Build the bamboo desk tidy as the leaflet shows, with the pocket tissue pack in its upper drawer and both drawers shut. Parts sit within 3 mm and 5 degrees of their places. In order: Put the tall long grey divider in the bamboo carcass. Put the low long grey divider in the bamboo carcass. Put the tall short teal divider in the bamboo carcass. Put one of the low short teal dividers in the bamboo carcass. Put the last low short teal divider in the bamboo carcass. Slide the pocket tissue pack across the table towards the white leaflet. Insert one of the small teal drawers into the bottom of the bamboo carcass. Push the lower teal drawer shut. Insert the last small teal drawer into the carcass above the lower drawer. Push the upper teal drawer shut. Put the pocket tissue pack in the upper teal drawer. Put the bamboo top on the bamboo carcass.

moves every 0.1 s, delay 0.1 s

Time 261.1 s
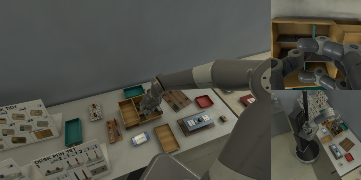C553 R521678346487599502407489464015t500479676i530482647m500518678r470482647e574541287 E538553

R546495519500495500500
R552494521500494500500
R554495522500493499500
R554495523500493499500
R553495522500493499500
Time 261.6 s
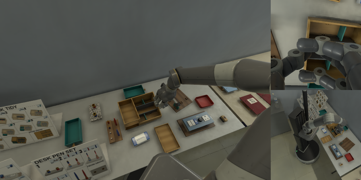C553 R545675356487599501411489455015t500479676i530482647m500518678r470482647e587545285 E538553

R552494521500494499500
R548494520500496500500
R537496516500497500500
R526498510
R512499505
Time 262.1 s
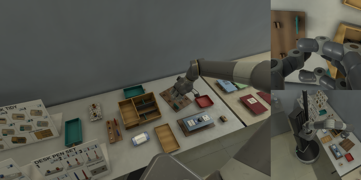C553 R572673367487599500417488446015t500479676i530482647m500518678r470482647e598552285 E538553

hold
R500500500
hold
R500502500
R503513500
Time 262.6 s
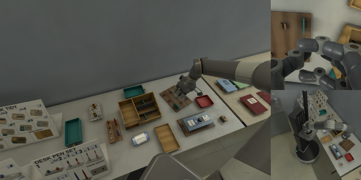C553 R575672369487599500417489446015t500479676i530482647m500518678r470482647e599553285 E538553

R507526501
R513543503501500500500
R516555503
R512555502
R508546501501501499500
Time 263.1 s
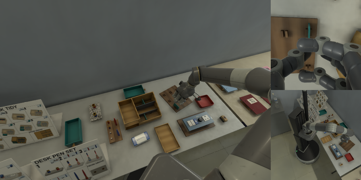C553 R580690370487599500417489446015t500479676i530482647m500518678r470482647e603563292 E538553

R505532501
R503519501
R502508501
R501502500
hold
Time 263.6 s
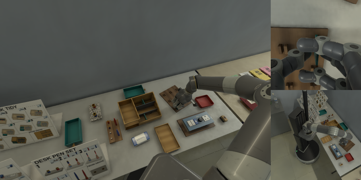C553 R583706370488599500416490447015t500479676i530482647m500518678r470482647e605572297 E538553

hold
Rt500512498m500488495
hold
Rm500488495
Rt500507499m500489495
Rt500510498
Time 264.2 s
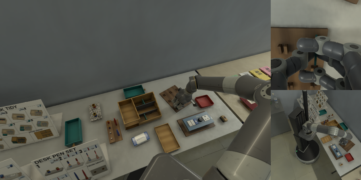C553 R583706370488599501416490447000t500487675i530482647m500511675r470482647e605572297 E538553

Rt500513496
Rt500516495
R500500500t500516493
Rt500516492m500487494
Rt500514491
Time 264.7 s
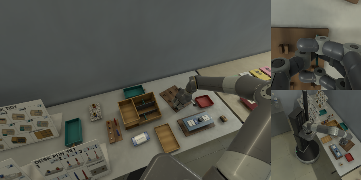C553 R583706370488599501416490447000t500492675i530482647m500513676r470482647e605572297 E538553

hold
hold
R500493500
R500485500e502494493
R499472499500501500500
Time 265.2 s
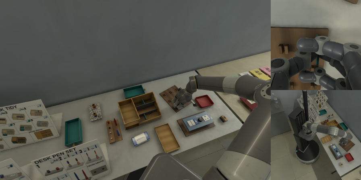C553 R583705370488599501416490447000t500492674i530482647m500514675r470482647e605571297 E538553

R497461498
R489454495500503500500
R480455492499504500500
R468463488499504500500
R459473484500505500500
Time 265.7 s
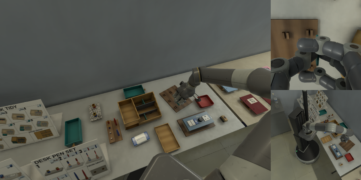C553 R578684368488599502414491450000t500492674i530482647m500514675r470482647e601558288 E538553

R451481481500506501500
R446485479499506501500
R445487478499505500500
R445488478500505500500
R447493479500505500500
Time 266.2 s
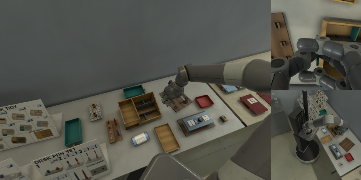C553 R552673358489599503409491459000t500492674i530482647m500514675r470482647e588544283 E538553

R452499480499504501500
R467508487499502501500
R483514494
R494512497
hold
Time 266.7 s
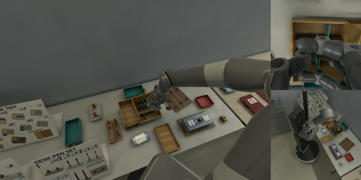C553 R531674349489599503407491465000t500492674i530482647m500514675r470482647e577540284 E538553

hold
hold
R504511502499500500500
R507524502497500500500
R507533503496499499500
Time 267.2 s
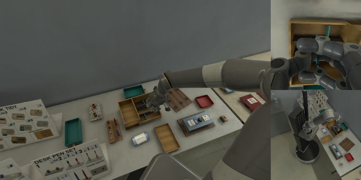C553 R531677350489599502407490465000t500492674i530482647m500514675r470482647e578542287 E538553

R505535502496499499500
R503527501
R501516500499500500500
R501508500
R500506501
